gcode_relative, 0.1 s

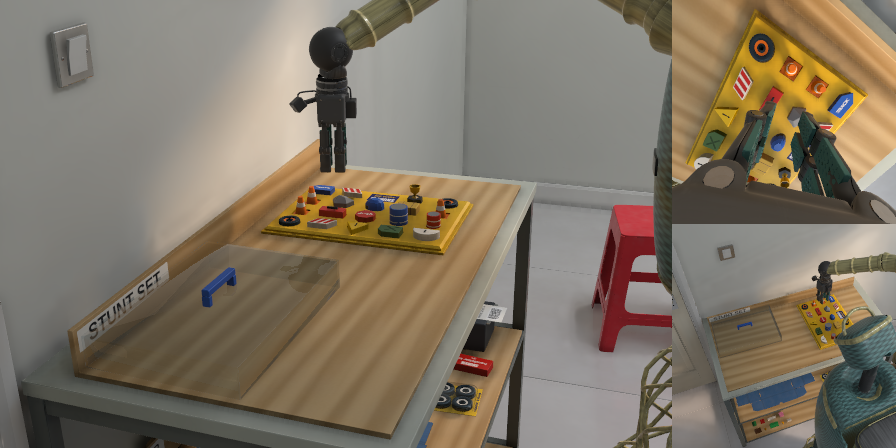R 810 -271 935, 1 0 -100, 21 -98 0, 32. Camera 296 1398 1512, 27 -88 -38, -96 -28 -3

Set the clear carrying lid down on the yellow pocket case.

G91 G1 X3.5 Y27.4 Z0.5 A-0.2 B0.5 C4.3 S32.2
